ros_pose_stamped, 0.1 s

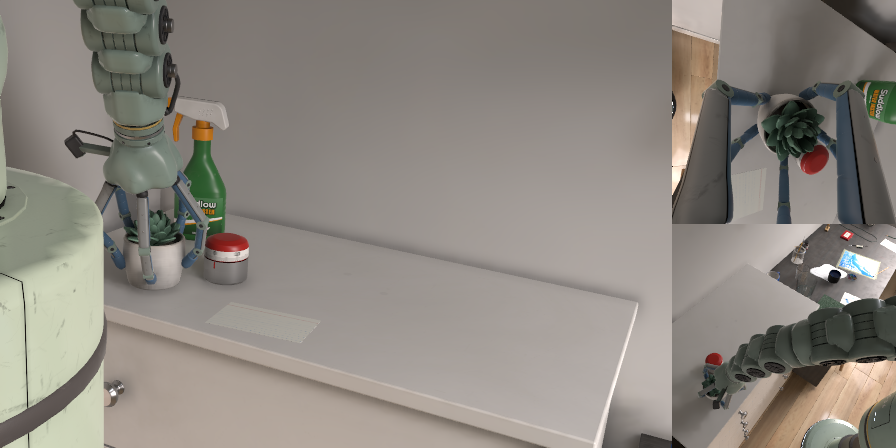R 634 249 43, 36 15 -92, 73 -65 18, 78, tips 0 -42 191, 43 -14 191, 29 39 191, -27 37 191, -41 -13 191. Camera -255 -397 431, 88 38 -29, 41 -91 8
pose: {position: {x: 0.6343, y: 0.2488, z: 0.0432}, orientation: {x: 0.887, y: 0.415, z: 0.201, w: 0.009}}
gripper: {position: 0.0780}
thumb: {thumb_x: 0.0000, thumb_y: -0.0417, thumb_z: 0.1910}
index: {index_x: 0.0435, index_y: -0.0141, index_z: 0.1908}
middle: {middle_x: 0.0285, middle_y: 0.0392, middle_z: 0.1909}
ring: {ring_x: -0.0267, ring_y: 0.0367, ring_z: 0.1909}
little: {little_x: -0.0414, little_y: -0.0135, little_z: 0.1908}

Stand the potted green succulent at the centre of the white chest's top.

pose: {position: {x: 0.6344, y: 0.2488, z: 0.0674}, orientation: {x: 0.887, y: 0.415, z: 0.202, w: 0.009}}
gripper: {position: 0.0630}
thumb: {thumb_x: 0.0000, thumb_y: -0.0219, thumb_z: 0.1864}
index: {index_x: 0.0146, index_y: -0.0045, index_z: 0.1841}
middle: {middle_x: 0.0115, middle_y: 0.0156, middle_z: 0.1846}
ring: {ring_x: -0.0087, ring_y: 0.0121, ring_z: 0.1836}
little: {little_x: -0.0141, little_y: -0.0050, little_z: 0.1843}
